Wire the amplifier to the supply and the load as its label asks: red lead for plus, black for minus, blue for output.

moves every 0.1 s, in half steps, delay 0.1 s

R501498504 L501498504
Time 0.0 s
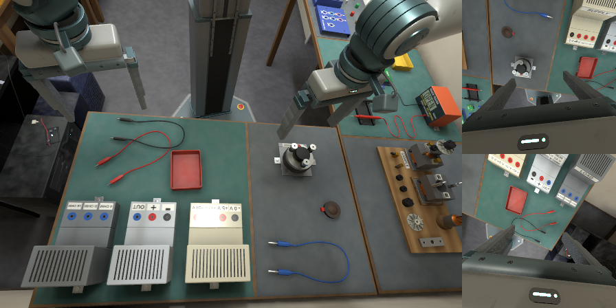C564 R448609321500600500405500469128e376553365 L558611320500600500405500469128e632539363

B502498495
B506494481
B512488463
L496500499 B518482447
B521477437
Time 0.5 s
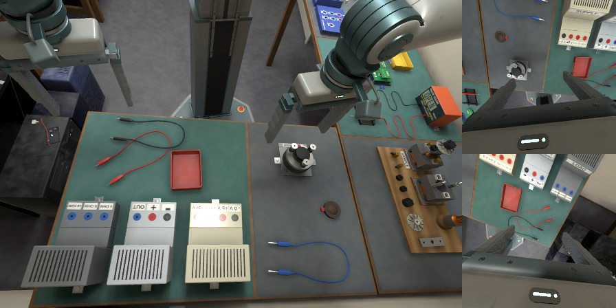C564 R438608323500600500403500475128e371553370 L547611315500600500403500475128e625539354

R495502497 B522476433
B521477436
B518481444
B513486458
B507493477
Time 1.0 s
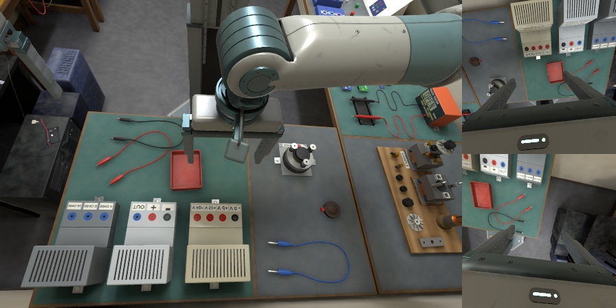C564 R401609330501600500400501497128e347552391 L506611298501600500400501497128e593539320

hold
hold
hold
hold
hold
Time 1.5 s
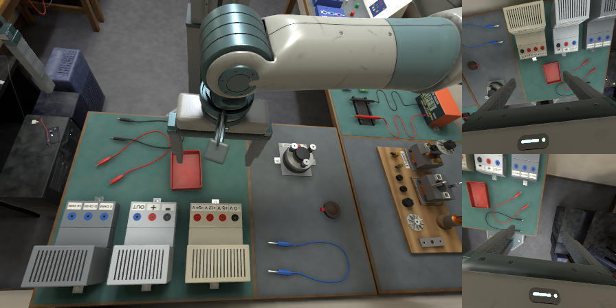C564 R400608332500600500400500499128e344553395 L504611297500600500400500499128e587539315

hold
hold
hold
R505496503 L505498503
R503502504 L503502504
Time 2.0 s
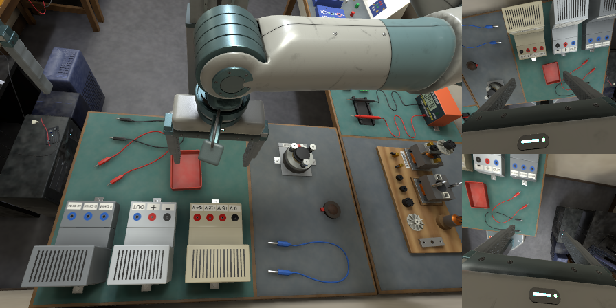C564 R398609331500600500400500499128e344553396 L503611297500600500400500499128e586539315

R500516502e502520498 L500516502e496518499
R500534502e502538498 L500534502e496536499
R500552502e502556498 L500554502e496554499
R502564502e502564498 L502564502e496564501
R502564502e502566498 L502566502e496566501
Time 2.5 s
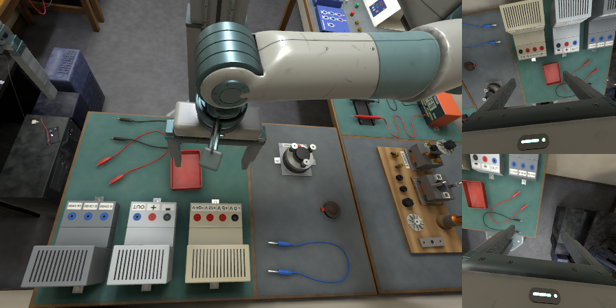C564 R398615331500600500400500499128e344557396 L503617297500600500400500499128e586543315

R502562502e502564498 L502562502e498564500
R502556502e501562496 L502556502e498560500
R503556504e501564496 L503556504e498560498
R503552504e501564496 L502552502e498558498
R503542504e501560496 L502542502e498550498
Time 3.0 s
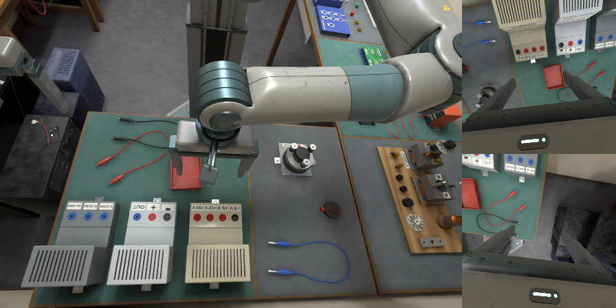C564 R399628331500600500400500499128e344571396 L503631297500600500400500499128e586558315

L502524502
hold
hold
hold
L523510491501490504460
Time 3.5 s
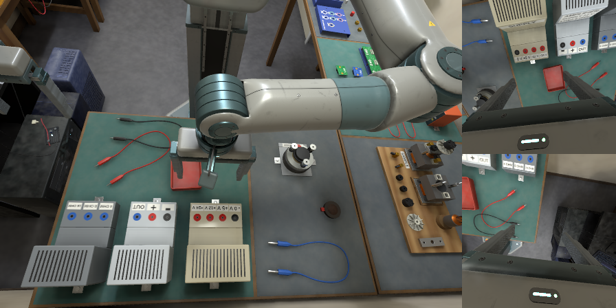C564 R399631332500600500400500499128e344575396 L503634297500600500400500499128e586562315

L548522476502476510460
L583538454504456520460
R502498502 L606548441508436529460
L623554432511420534470
L628556429518410539500
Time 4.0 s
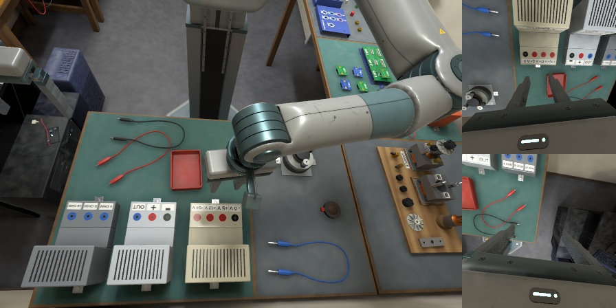C564 R399631331500600500400500499128e344575396 L517640289487599502405488470044e604569321

L626558429523406540500
L625558431529406541500
L623560432535406540500
L623562432539410539500
R502498502 L621566432542416536500
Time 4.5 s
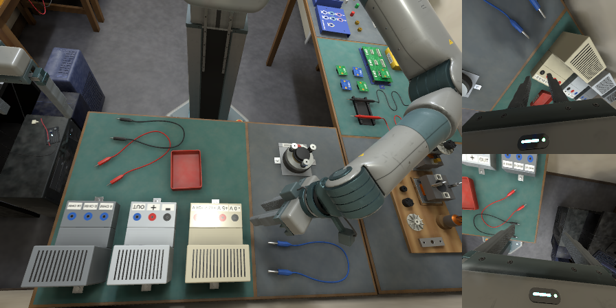C564 R398631332500600500400500499128e344575396 L541652275459591504447480418044e625581335

L615570435542424534500
L599570445539436529500
L581570455531450522500
L555564470521468514500
L535554483514480507500
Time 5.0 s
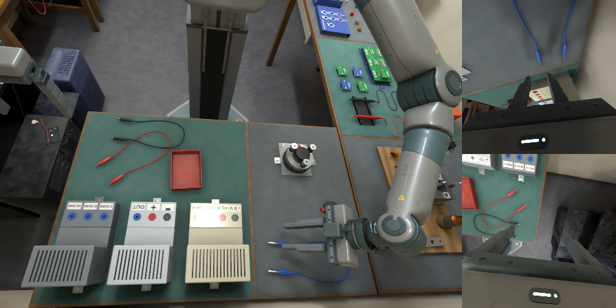C564 R399631331500600500400500499128e344575396 L559664265441581505486496401044e627590340

L519536492
hold
L504506501500498500500
L500500502
hold
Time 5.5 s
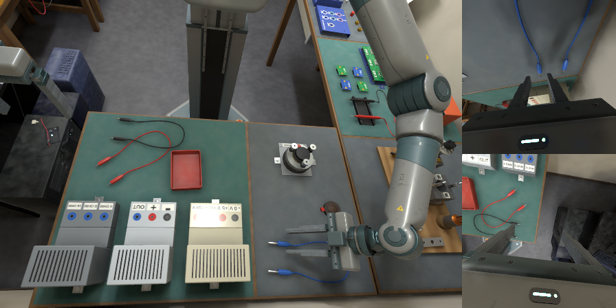C564 R399631331500600500400500499128e344575396 L562671263439579505493500400044e624594340

hold
hold
hold
L500496502
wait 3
L498520500500500500483
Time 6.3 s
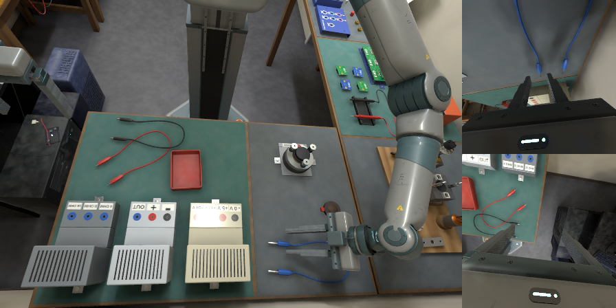C564 R399631331500600500400500499128e344575396 L562670263439579505493500400044e624594340

L495540497
L495552497
L498546498
L500532502
L501522504
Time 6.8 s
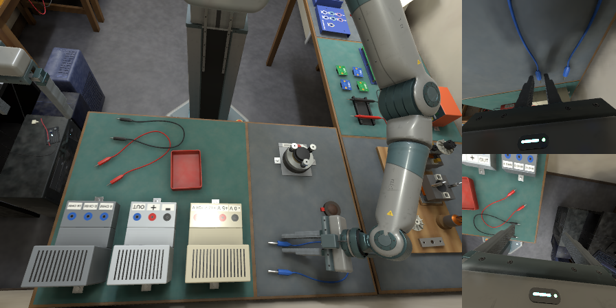C564 R399631331500600500400500499128e344575396 L561678262439579505493501400027e619597339

hold
hold
hold
hold
L500502502500500500474
hold
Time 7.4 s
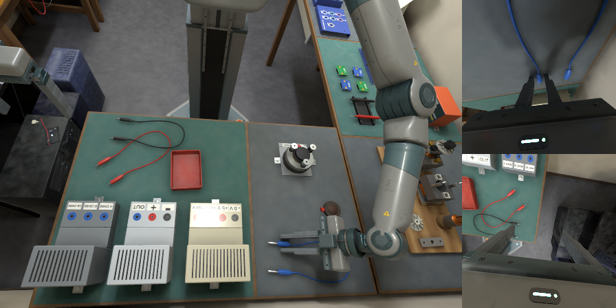C564 R399631332500600500400500499128e344575396 L561679262439579505493500400026e618599339

hold
hold
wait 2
L500474508500502500500
L495442517500506498500
L488402539497514495500
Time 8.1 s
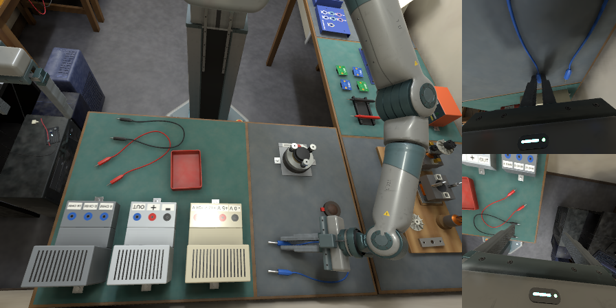C564 R399631331500600500400500499128e344575396 L561678263439579505492500400013e619598339

L480378570496526493500
L470380610496536491500
L460394641496546491500e567440527
L455420667498552490500
L452440681500558490500
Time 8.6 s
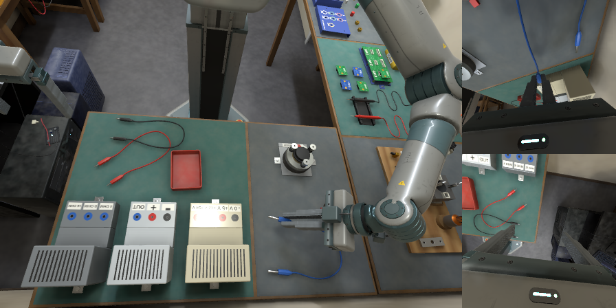C564 R399631332500600500400500499128e344575396 L555656282447583515470498405013e634586344

L451458690502562491500
L452470694503564495500
L454480695505566497500
L457488697506566499500e496506499
L457492697509564502500e489512494
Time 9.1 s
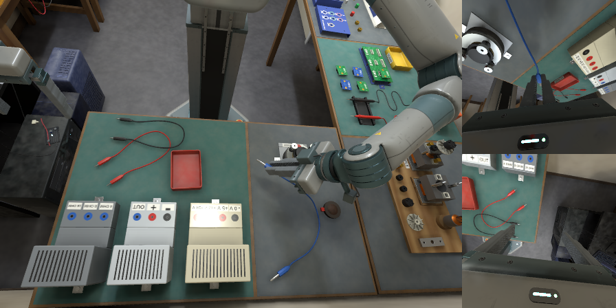C564 R399631331500600500400500499128e344575396 L545650319461585535434500425013e638584347

L457494697509562504500e482520491
L456496695511560506500e475530489
L459498696512556508500e467536486
L454498695512550508500
L452498692512542508500
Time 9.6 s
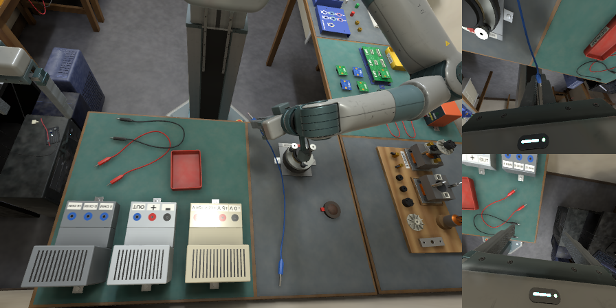C564 R399631331500600500400500499128e344575396 L536650356475582552410501456013e634589345

L437498682509528506500
L426498664
L414496626
L411496584500502502500e406546462
L412498537494500501500
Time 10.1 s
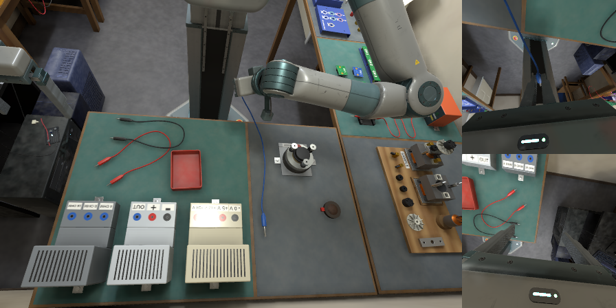C564 R399631331500600500400500499128e344575396 L522650385480579558406501467013e619600340

L414500497486502501500
L412500451471502500500
L408500409459504498500
L405498366444506497500
L407498337432508496500
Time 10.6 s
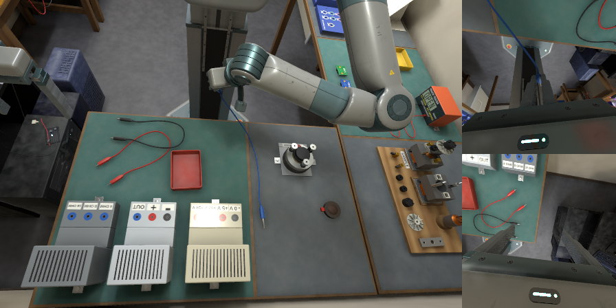C564 R399631331500600500400500499128e344575395 L504650375482589543405496470013e598599329

L410498320421510494500
L413498314415512493500
L412498310410514490500
L412496310408514488500
L412496310407512484500
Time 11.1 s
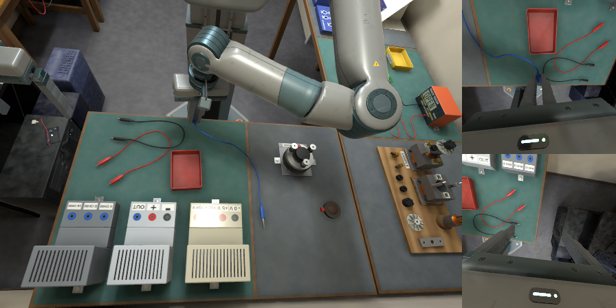C564 R399631331500600500400500499128e344575395 L488651343489599498403488481013e579588320

L410496310409512484500
L410498312413512483500
L411498316417512482500
L415502326425510483500
L420506339436508485500
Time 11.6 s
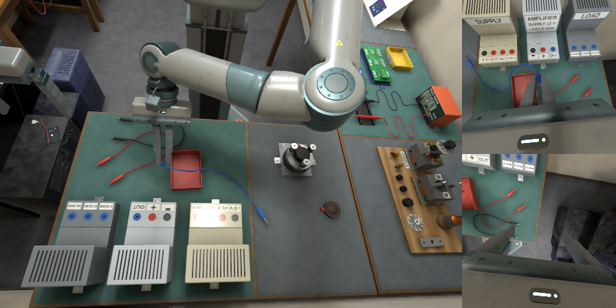C564 R398631331500600500400500499128e344575395 L469651303498580440400494495013e548576317

L431512361449506488500
L441516383461504490500
L457524411474504493500
L471528437
L486524464494502499500
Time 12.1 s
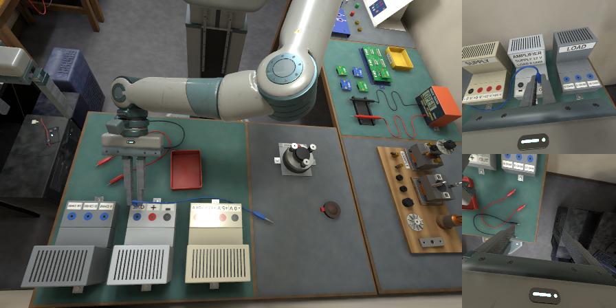C564 R398631331500600500400500499128e344575395 L457654282502563422400500498013e534577321

hold
L501506496
hold
hold
hold
hold
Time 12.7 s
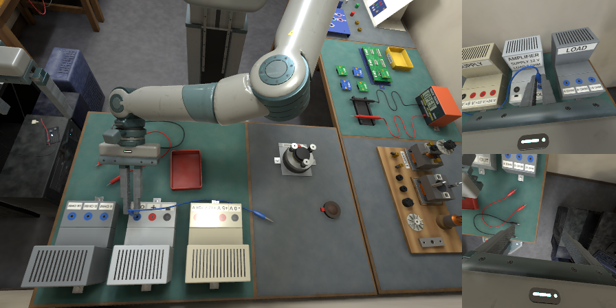C564 R399631331500600500400500499128e344575395 L456657278501562421400500499013e532579322

hold
hold
L505498503
hold
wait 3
L502500500
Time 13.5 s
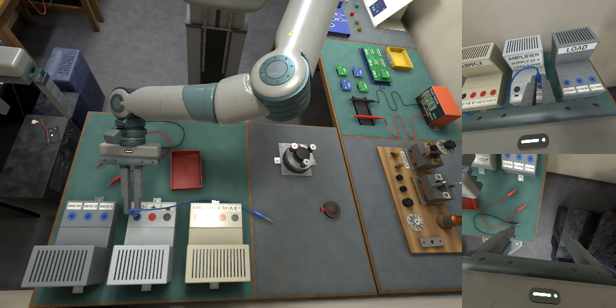C564 R399631331500600500400500499128e344575395 L456657278501562421400500499013e532579322

L502502498
L502504500
L502506500
L502508502
L502510502
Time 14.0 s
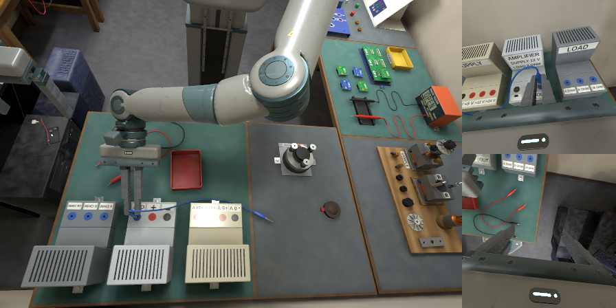C564 R399631331500600500400500499128e344575395 L456658278501562421400500499013e532579322

L503510504
L501510504
hold
L502504502
hold
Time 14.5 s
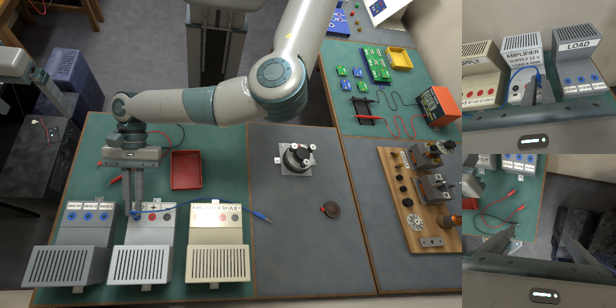C564 R398631331500600500400500499128e344575395 L456660278501562421400500499013e531581323

L502498502
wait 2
L502506502
L502516502
L502524502
L502530502
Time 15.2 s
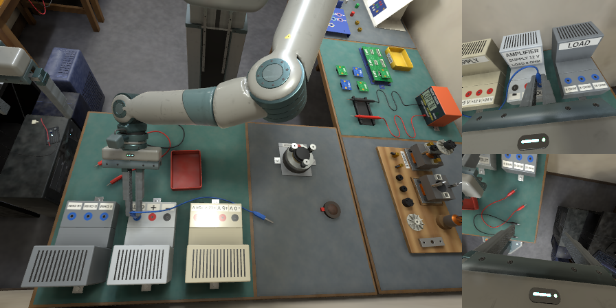C564 R399631331500600500400500499128e344575395 L456662278501561421400500499013e531581323

L502534502
L502534502
L502540502
L502540502
L502532502
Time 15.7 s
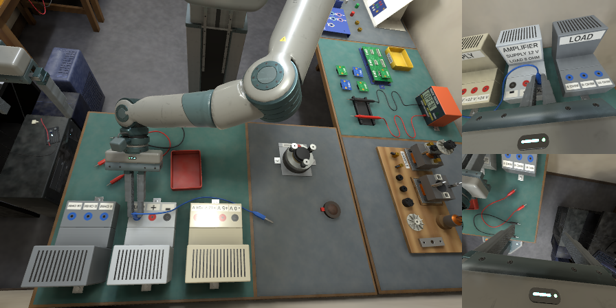C564 R399631332500600500400500499128e344576395 L456666278501560420400500499013e530585325

L502528502
L502520502
L502508502
L502504502
L502502502
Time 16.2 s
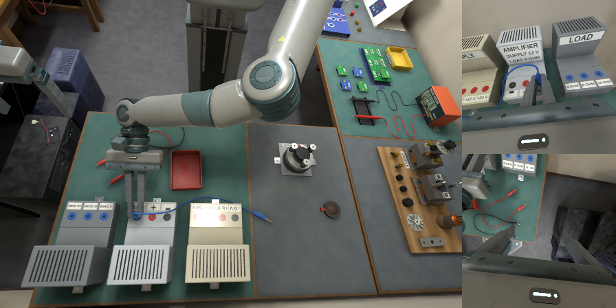C564 R399632332500600500400500499128e344576395 L456666278501559419400500499013e529585325

hold
hold
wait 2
L502498502
L502494502
hold
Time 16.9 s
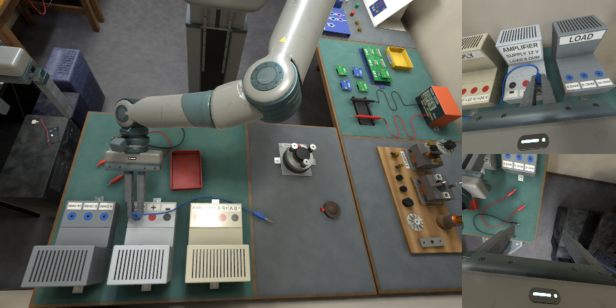C564 R398631331500600500400500499128e344575395 L456666278501561421400500499013e530584324

hold
hold
L502494502500500500510
hold
hold
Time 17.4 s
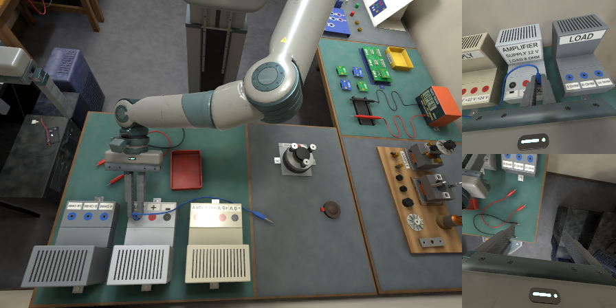C564 R398631331500600500400500499128e344575395 L456666278501561421400500499022e530584324

hold
R490490500 L501492516
R469474498 L503476536e502498498
R451464498 L513452554502488510500
R442466498 L535424562506468529500
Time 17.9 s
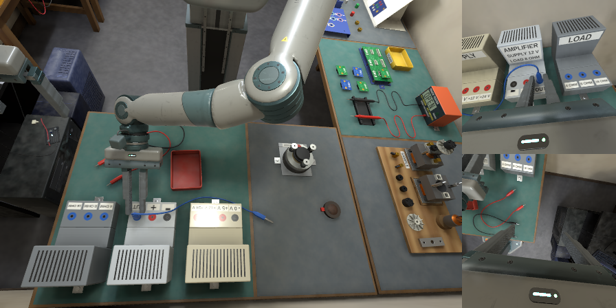C564 R396630331500600500400500499128e344574396 L456664280501562421400500499023e531583324

R451478500 L558410553508446549500e552478477
R469488500 L581406534509430563500e561452469
L591416516508420570521e561434467
L597428503506416570500e557420468
L598440498504412569500e556422472
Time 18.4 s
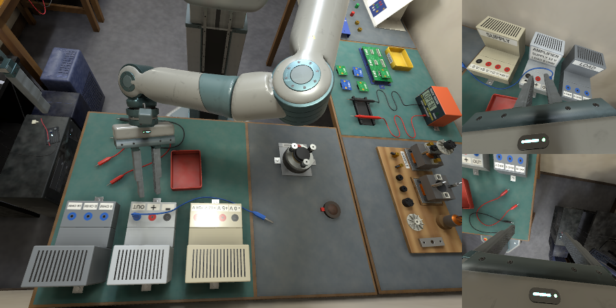C564 R388626331500600500400500499128e341567401 L470647289508568427417464457044e543574318

L597448496502410567500e556426476
L597456496501408565500e561444481
L595464497499408564500e564454485
L595470495496408560500e565468489
L594474493492406559500e563470491
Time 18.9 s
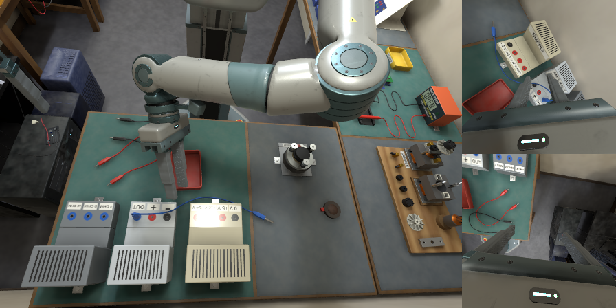C564 R388626331500600500400500499128e341567401 L486639288517574435471441425044e552564314

L593480495489404557500e556466493
L593484495487404554500e560480496
L593490495486402552500e555478497
L593494495484402550500e555486499
L593502495481402549500e551478500
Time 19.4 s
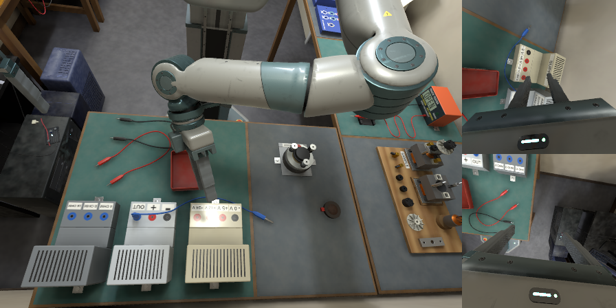C564 R388626331500600500400500499128e341567401 L504636286528578444542438434044e565559313

L593508495479402545500e551492502
L593516495476400542500e547492502
L593524495474400540500e548512504
L589534496471400539500e544516505
L587544496468400535500e540528506
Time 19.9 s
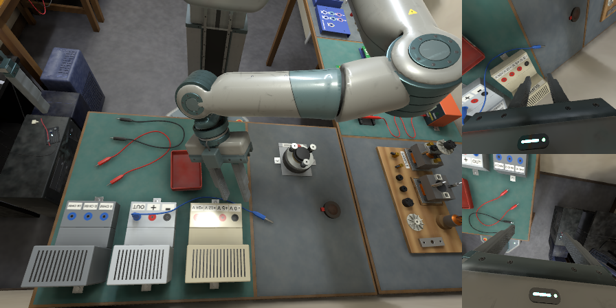C564 R388626331500600500400500499128e341567401 L522639285538580454587452488044e575556313

L583556497466400534500e538546508
L581568496463400530500e535566511
L575578497461402528500e529582514
L569588496460404525500e522592518
L557592499461414520500e510590518
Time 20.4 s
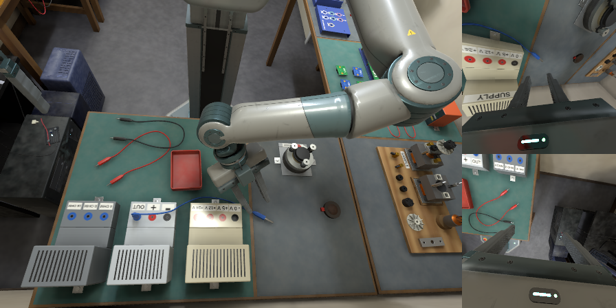C564 R388626331500600500400500499128e341567401 L537651284548580465580477556044e584566315

L547590501467424517500
L537582501472440512500
L527570501479458508500
L519552502487474505500
L511530502
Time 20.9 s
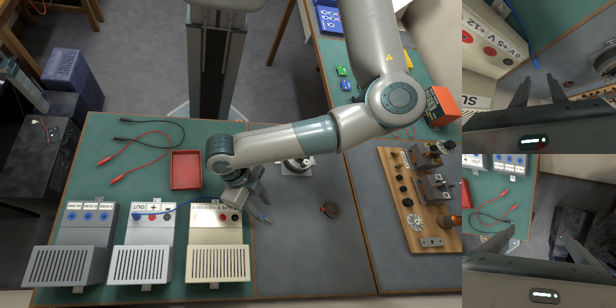C564 R388626331500600500400500499128e341567401 L546669283555579473546498589044e585583319

hold
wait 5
R503496504
hold
R503496505
R503496504
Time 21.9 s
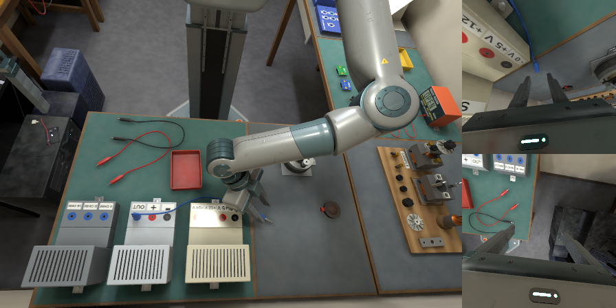C564 R388626331500600500400500499128e341567401 L546670283555579473544500590044e585584319

hold
hold
L500520500500502500483
L498540498500504500500
L498550498
L500544498
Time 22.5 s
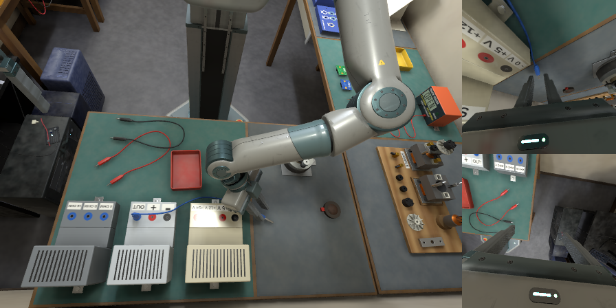C564 R388626331500600500400500499128e341567401 L546675283555579472546499589027e584587320

L500532500
L500520502
L500510502
hold
hold
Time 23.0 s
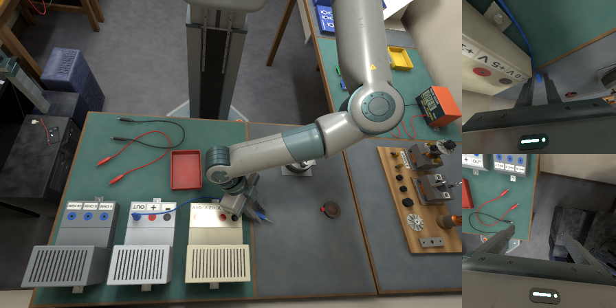C564 R389626331500600500400500499128e341567401 L545679283555579472546499589027e583590321

L502502502498500500473
hold
L503502504500500500500
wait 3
L500474502502504500500
L496444501508514498500
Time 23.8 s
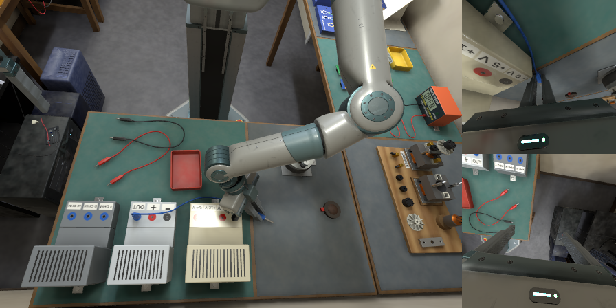C564 R388626331500600500400500499128e341567401 L545679282555579472546500589013e583590321

L486402493518536496500
L471378488529558492500e515396472
L455372481536578488500
L440378476538588486500
L427392472537594482500
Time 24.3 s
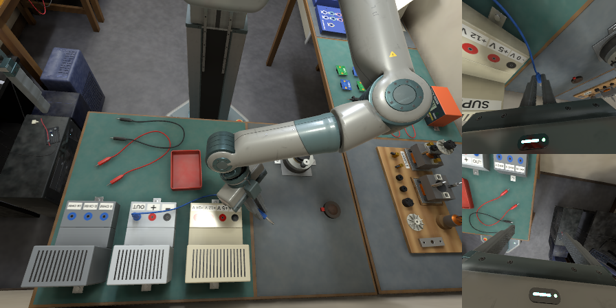C564 R389626331500600500400500499128e341567401 L540661280548581467571485569013e585572316

L418408470535596481500
L412422469532598479500
L410434468530598477500
L406444468528600476500
L406452470523600475500e443442493
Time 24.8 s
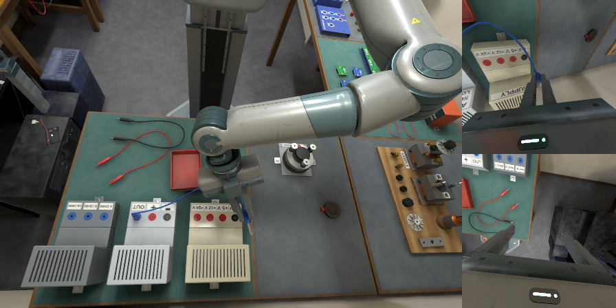C564 R388626331500600500400500499128e341567401 L526645274537584460593466514013e580559314

L405460475521600471500e442444496
L403464477516600470500
L404470479514600469500
L402474481512600467500
L401478486507600466500
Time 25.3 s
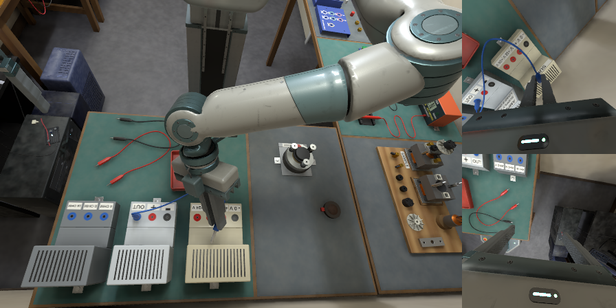C564 R388626331500600500400500499128e341567401 L507638269523584452572451450013e569548313

L401480488505600462500
L400484492500600461500e432470506
L399488496498598460500e430470508
L400492500495598458500
L399498504493596456500
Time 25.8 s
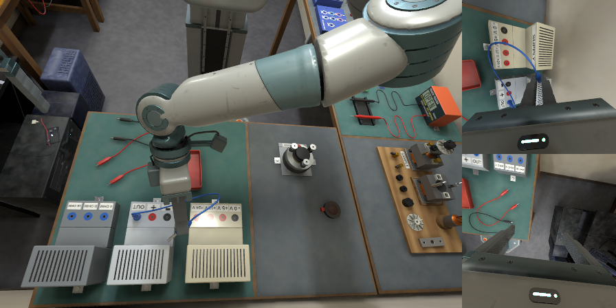C564 R388626331500600500400500499128e341567401 L487634266509582443512443419013e557541314

L397500507489596455500
L396504511486594454500e427502513
L395508515482592453500e429518513
L394512520480590451500e439538511
L392516522475590450500e445556509
